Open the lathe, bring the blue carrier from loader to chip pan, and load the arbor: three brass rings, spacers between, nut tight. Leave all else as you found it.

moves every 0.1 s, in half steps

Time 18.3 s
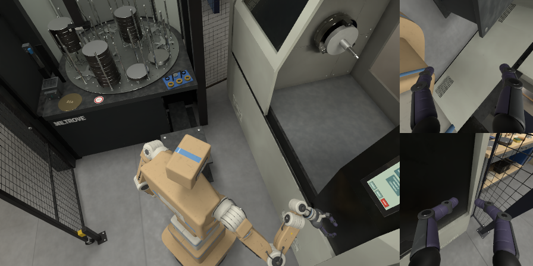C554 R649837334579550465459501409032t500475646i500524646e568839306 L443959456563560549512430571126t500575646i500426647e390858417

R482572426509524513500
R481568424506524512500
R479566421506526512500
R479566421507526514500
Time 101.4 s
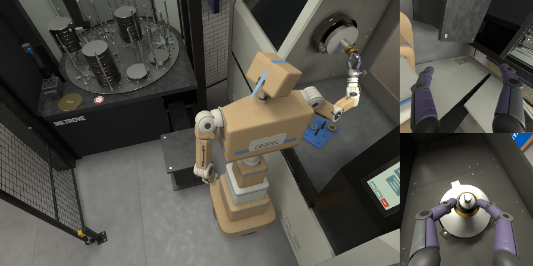C554 R731770585508441580590539520037t500474645i500527645e678799494 L489912476493560580447430548126t500575646i500426647e487813414

Rt500499500i500499500
R497496498t500498500i500502500
R497496498t500496500i500504500
R497496498t500495500i500505500
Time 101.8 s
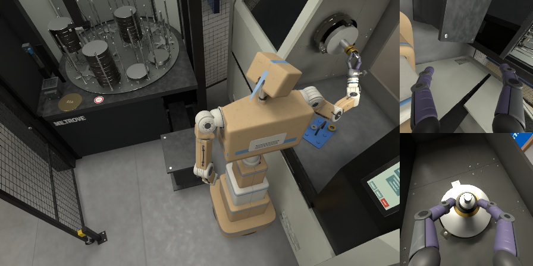C554 R731770585507441580590539521042t500471645i500529646e679798493 L489912476493560580447430548126t500575646i500426647e487813414

R497500493t500494501i500506501
R496514475
R494532454t500493501i500506501
R490554434494500498500t500491500i500508500
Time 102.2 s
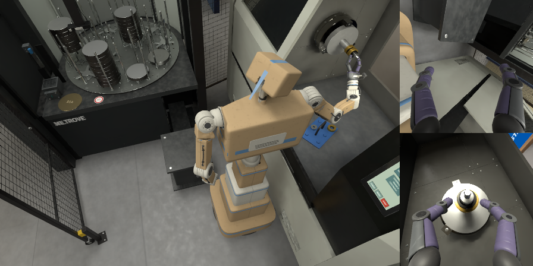C554 R730774580507441580590539521055t500464646i500536647e678800490 L489912476493560580447430548126t500575646i500426647e487813414

R490564427486498495500t500493500
R491570437477498491500
R492568453469496488500
R493568461465496487500
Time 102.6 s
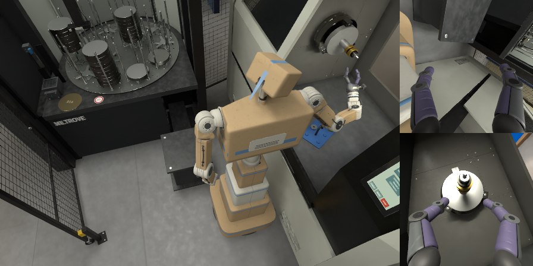C554 R729787569504451587591538517068t500458646i500542647e677802476 L489912476493560580447430548126t500575646i500426647e487813414

R493568461462496488500
R492568463464496489500
R492568463465496487500
R494568464463496486500
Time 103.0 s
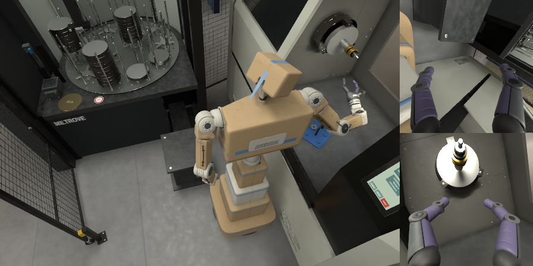C554 R728804560498479598594533509068t500457646i500542646e680798465 L489912476493560580447430548126t500575646i500426647e487813414

R493566465462496488500
R493566465464496489500
R493566465464496489500e514470466
R493568465462496488500
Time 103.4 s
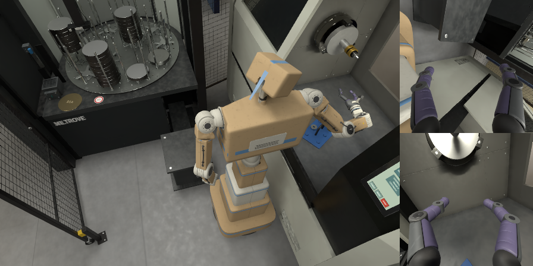C554 R727820552495505600596526504068t500457646i500542646e682793457 L489912476493560580447430548126t500575646i500426647e487813414

R493566465462496488500
R493568465462496488500
R492566467462496488500
R493568465462496488500
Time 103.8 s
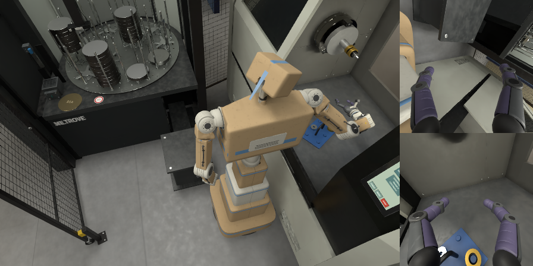C554 R725836544494532594598518500068t500457646i500542646e684788453 L489912476493560580447430548126t500575646i500426647e487813414

R493568465462496488500
R493568465462496488500
R493566468462496488500
R493566468462496488500
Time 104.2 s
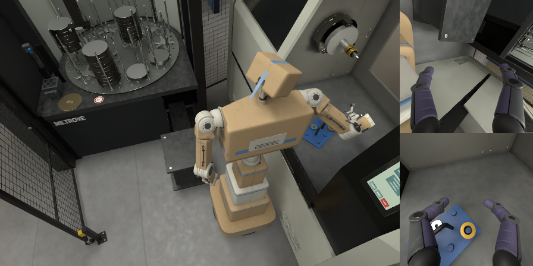C554 R724850538495554584599511499068t500457646i500542646e686785452 L489912476493560580447430548126t500575646i500426647e487813414

R490568469465496487500
R492570470466498488500
R492572473468498490500
R494564484479498492500
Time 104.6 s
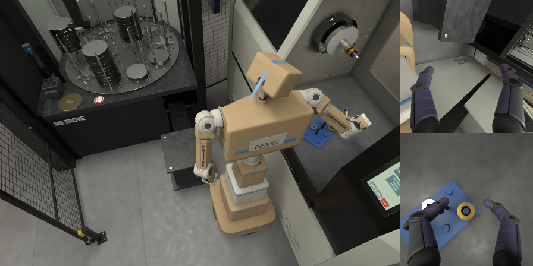C554 R723865530498573568600503500068t500457646i500542646e686786454 L489912476493560580447430548126t500575646i500426647e487813414

R497554493
R497530500
hold
hold
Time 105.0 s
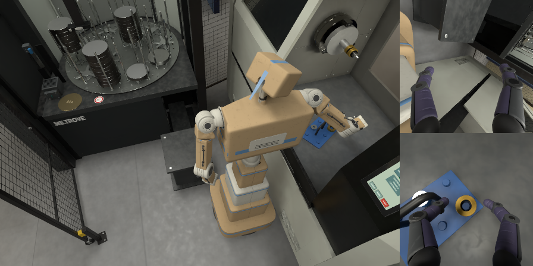C554 R723875529499577563600500501068t500457646i500542646e686789458 L489912476493560580447430548126t500575646i500426647e487813414

hold
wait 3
R499498502
R499498504
hold
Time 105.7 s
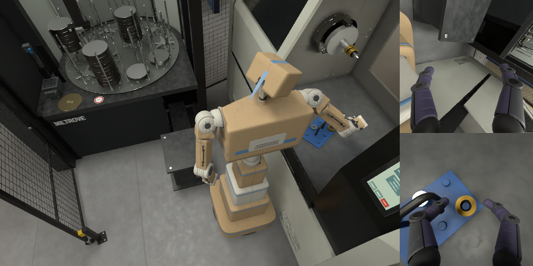C554 R723875529499577563600500501068t500457646i500542646e686789459 L489912476493560580447430548126t500575646i500426647e487813414

R497496500
hold
hold
R498516499
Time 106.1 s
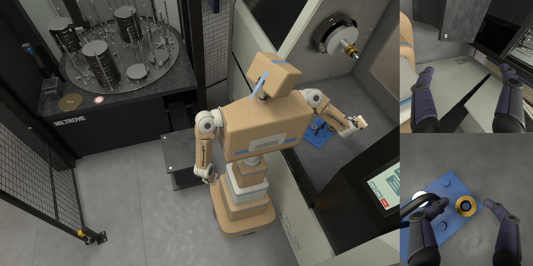C554 R723875529499578563600500501068t500457646i500542646e686789459 L489912476493560580447430548126t500575646i500426647e487813414

R498536496
R497544498
R498544499
R497540500
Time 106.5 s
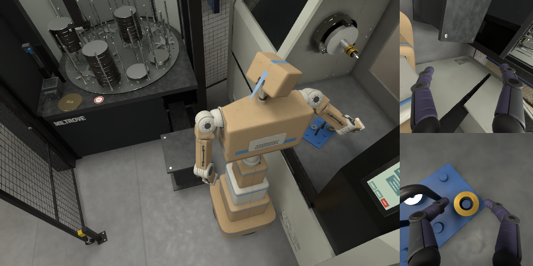C554 R723884529499577563600501501068t500457646i500542646e685792466 L489912476493560580447430548126t500575646i500426647e487813414

R497532500
R498516499
R498504499
hold
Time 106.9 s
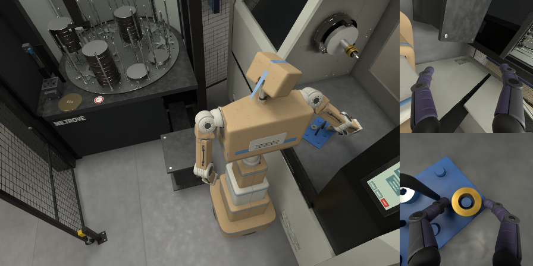C554 R723889529499577563600500501068t500457646i500542646e685794472 L489912476493560580447430548126t500575646i500426647e487813414

Rt500506500i500494500
Rt500503500i500495500
Rt500515498i500478497
Rt500505500i500495500
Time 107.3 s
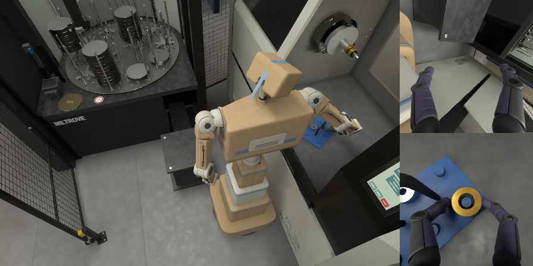C554 R723889529499578563600500501056t500463646i500536646e685794472 L489912476493560580447430548126t500575646i500426647e487813414

Rt500505500i500501500
Rt500513498i500482496
Rt500526493i500462487
Rt500535486i500448475
Rt500535486
Rt500536486i500449475
hold
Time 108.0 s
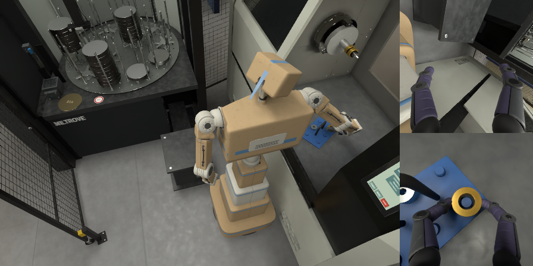C554 R723889529499578563600500501050t500467646i500534646e685794472 L489912476493560580447430548126t500575646i500426647e487813414

hold
hold
hold
R498494499
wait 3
R497468500
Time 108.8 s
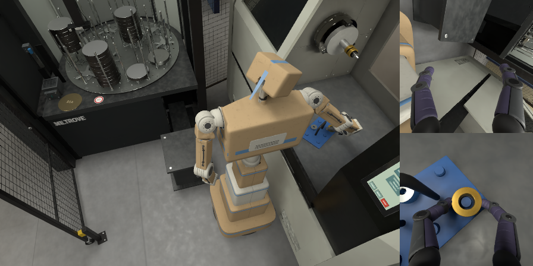C554 R723889528499578563600500501050t500467646i500534646e685794472 L489912476493560580447430548126t500575646i500426647e487813414

R497438500
R500414503508502503500
R504402508517502504500
R506400516526502509500e507472459
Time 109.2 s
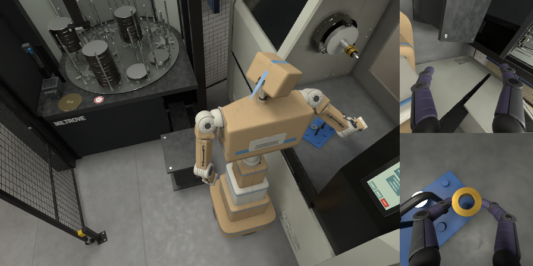C554 R723877529499576565600501500050t500467645i500534646e685789458 L489912476493560580447430548126t500575646i500426647e487813414

R508404523534502512500e507478473
R509406526540502513500e504486483
R510408524540504513500
R510408524538504512500
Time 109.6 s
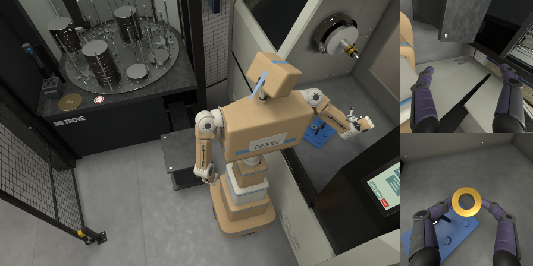C554 R726856534495558581600510499050t500467645i500534646e686786453 L489912476493560580447430548126t500575646i500426647e487813414

R508408523538502512500
R507408525538502512500
R509408526538504512500
R509410526538504512500
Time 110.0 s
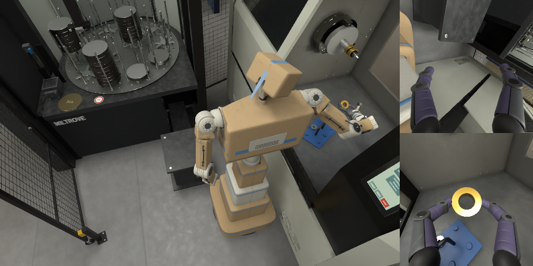C554 R729835540493531595598519500050t500467645i500534646e685786453 L489912476493560580447430548126t500575646i500426647e487813414

R509408526538504512500
R509412526538504512500
R508410527538504512500
R508410527536502511500
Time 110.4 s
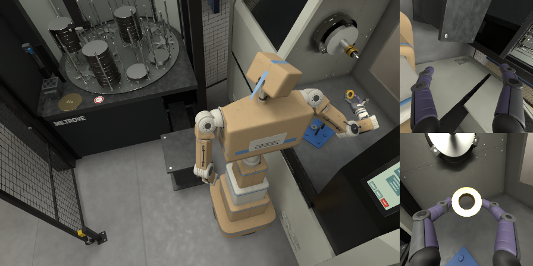C554 R731816545495503600596528504050t500467645i500534646e684789455 L489912476493560580447430548126t500575646i500426647e487813414

R508406527538502512500
R508406527538504512500
R508408527538504512500
R506410526538504512500
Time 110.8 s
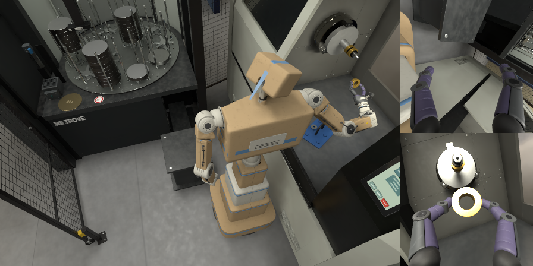C554 R734797551498477597593534510050t500467645i500534646e683793460 L489912476493560580447430548126t500575646i500426647e487813414

R506406529538504512500
R508408527538504512500
R506412529536504511500
R500426542530504509500
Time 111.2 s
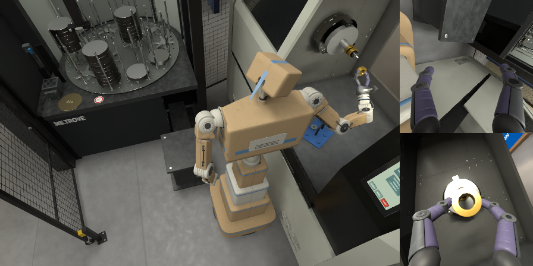C554 R736777556504451587591538518050t500467645i500534646e680799471 L489912476493560580447430548126t500575646i500426647e487813414

R492442556523502506500
R487466560512502504500
R486486554
R490494532
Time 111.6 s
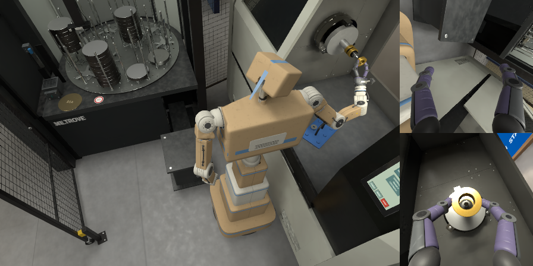C554 R735770568507443582590539521050t500467645i500534646e679800482 L489912476493560580447430548126t500575646i500426647e487813414

R493496510500500500500
hold
hold
hold
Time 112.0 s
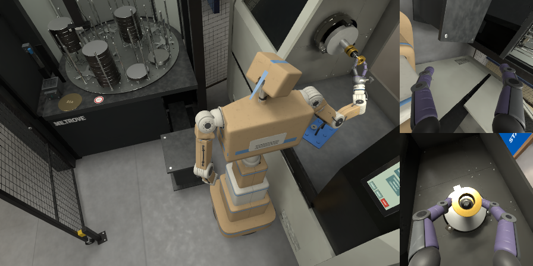C554 R734770569507443582590540521050t500467645i500534646e679801483 L489912476493560580447430548126t500575646i500426647e487813414

hold
R497494500
R498494503
R494494518
R490494532
R490496535
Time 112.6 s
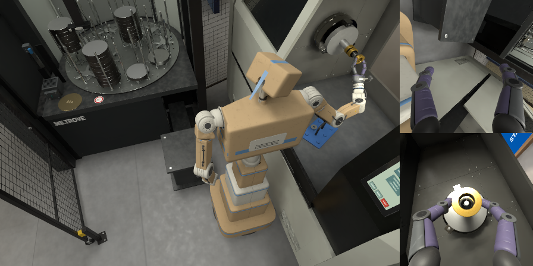C554 R734770573506442582590539521050t500467645i500534646e679800485 L489912476493560580447430548126t500575646i500426647e487813414

R489496529
R490494525
R491494526
R493494524
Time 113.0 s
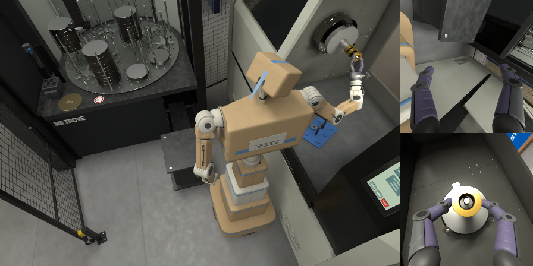C554 R732770579506442582590539521050t500467645i500534646e679799489 L489912476493560580447430548126t500575646i500426647e487813414

R492496521
hold
hold
hold
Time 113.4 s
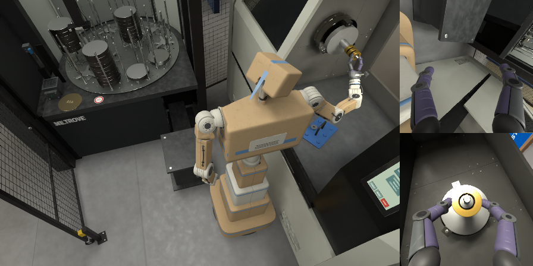C554 R732770581507442581590539521051t500467645i500534646e679799491 L489912476493560580447430548126t500575646i500426647e487813414

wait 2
Rt500519495i500471492
R497496500t500499500i500499500
Rt500498500i500502500
R497496500t500496500i500504500
R497496498t500493500i500507500
R497500493t500492500i500507500
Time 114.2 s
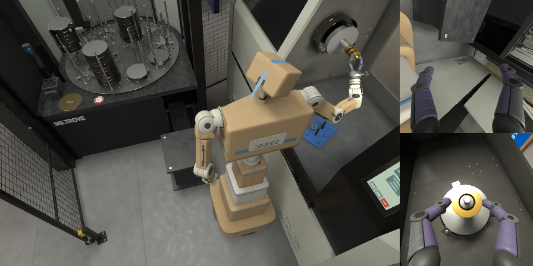C554 R732770581507443582590539521063t500460645i500540646e679799491 L489912476493560580447430548126t500575646i500426647e487813414

R495516472t500495500i500504500
R494528457
R494520467e497510463
Re503502468
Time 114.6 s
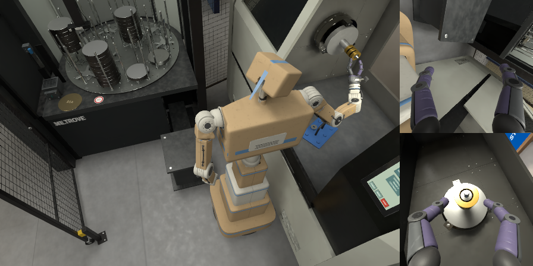C554 R731774575507443582590540520069t500457645i500542646e678801485 L489912476493560580447430548126t500575646i500426647e487813414

R497498498e507496476
Re508496481
Re507494483
R494508488499502502500t500505500i500495500
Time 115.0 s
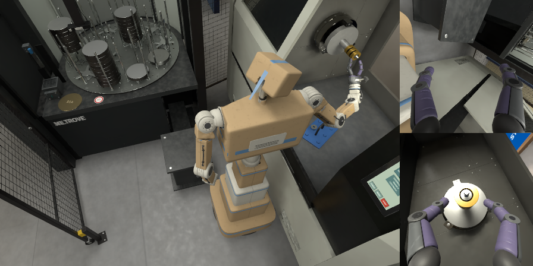C554 R731774575506443582590539521069t500457645i500542646e679800481 L489912476493560580447430548126t500575646i500426647e487813414

R485534460494506505500
R476558444487510508500t500505500i500495500
R470562452479516512500t500507500i500490499e447534423
R469554468475520514500t500501500i500498500
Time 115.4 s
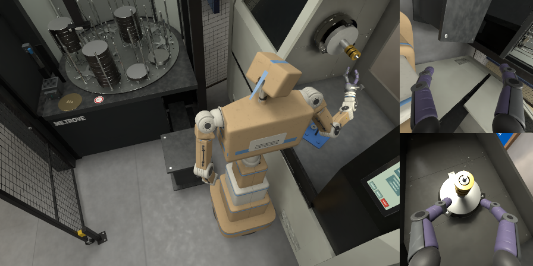C554 R727786566518454587588548507053t500465646i500534646e671806468 L489912476493560580447430548126t500575646i500426647e487813414

R469552475472522515500
R467554477471520516500i500503501
R466552478471520516500
R466552478471520516500
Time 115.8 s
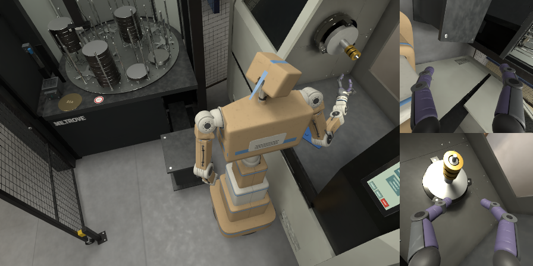C554 R721799561536476590580557483057t500463645i500536647e659810457 L489912476493560580447430548126t500575646i500426647e487813414

R468552480471520516500
R468554480471520516500
R468552480472520515500
R468552480472522515500
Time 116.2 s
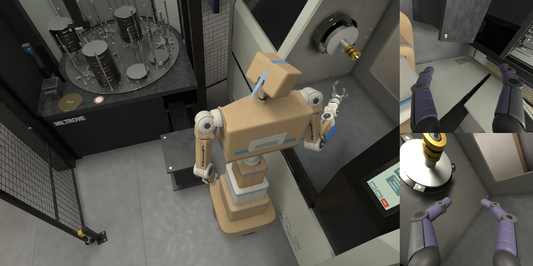C554 R716810557549496587571560462057t500463645i500536647e647813451 L489912476493560580447430548126t500575646i500426647e487813414

R468552480471522516500
R468552480470522518500
R469554481471522516500
R471554482471522516500
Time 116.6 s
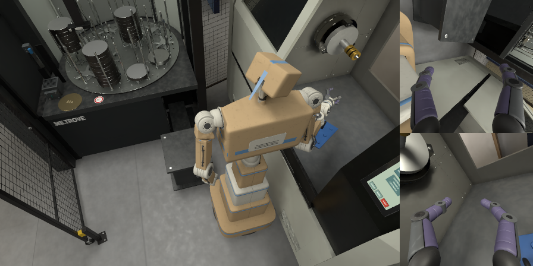C554 R709823552563523575554557438057t500463645i500536647e635815452 L489912476493560580447430548126t500575646i500426647e487813414

R471554482471520516500
R469554481471522516500e443512538
R469554481470522518500
R471552482470522518500e453510555
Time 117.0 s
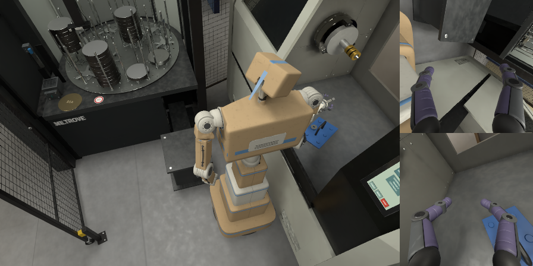C554 R704834548568542560539549422057t500463645i500536647e623818459 L489912476493560580447430548126t500575646i500426647e487813413

R473554483471522516500e470508557
R471556482470522515500e484508560
R474556481468522517500e494508567
R474558481468524517500e489504581
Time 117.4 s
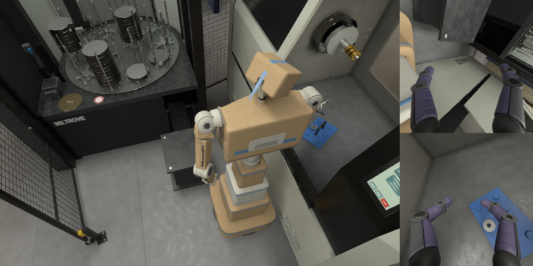C554 R697848543569563536519533407057t500463645i500536647e619819470 L489912476493560580447430548126t500575646i500426647e487813414

R475556480468524517500e481500589
R475554480468524517500e474494592
R475554480470524515500e477488591
R475556480470522515500e479484585
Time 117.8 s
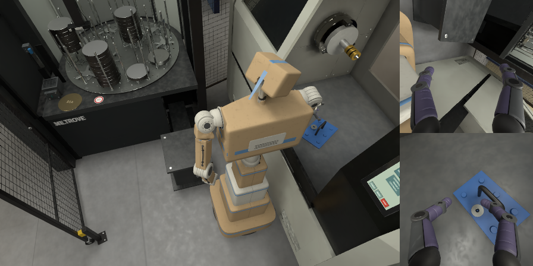C554 R692859539565574515503517401057t500463645i500536647e615818487 L489912476493560580447430548126t500575646i500426647e487813414

R480562476471522516500e484482577
R490560476478518514500e492484556
R503556478487510508500
R511544481
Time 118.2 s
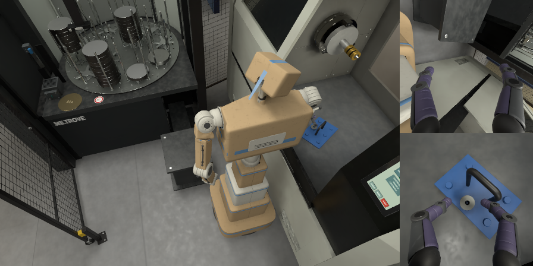C554 R689873534559581495491500400057t500463645i500536647e613815498 L489912476493560580447430548126t500575646i500426647e487813413

R509524487
hold
hold
hold
hold
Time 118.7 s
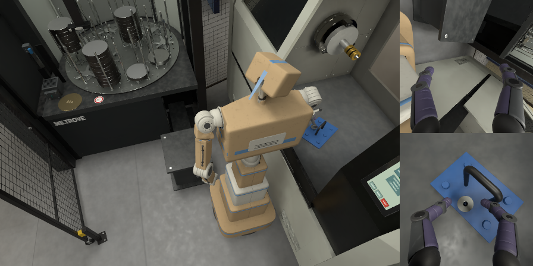C554 R690875533558581495491500400057t500463645i500536647e614816497 L489912476493560580447430548126t500575646i500426647e487813413

hold
hold
R502498497
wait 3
R502518501
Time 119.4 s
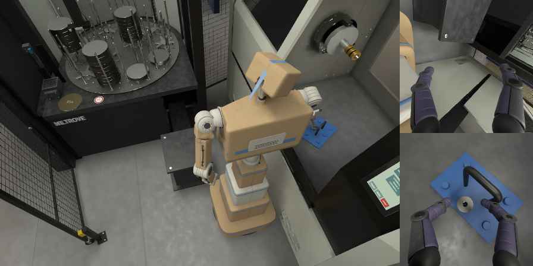C554 R690875533558581495491500400057t500463645i500536647e614816497 L489912476493560580447430548126t500575646i500426647e487813413

R502536501
R502546501500502500500
R500544500
R498540499
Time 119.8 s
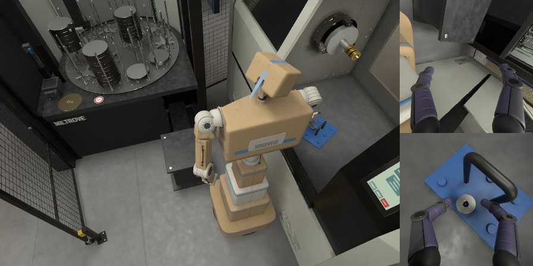C554 R691884533559581494490500401057t500463645i500536647e616816497 L489912476493560580447430548126t500575646i500426647e487813413

R498532499
R500518497
hold
hold
